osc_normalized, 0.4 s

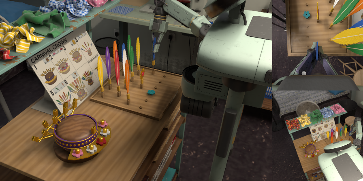R 578 -465 161, 0 34 -94, 100 -1 0, 1. Base. Camera 54 896 874, 35 -76 -56, -91 -42 1

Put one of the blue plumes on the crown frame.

[-0.097, 0.371, 0.168, -0.061, 0.005, 0.027, 1.00, 0.000, 0.000, 0.000]
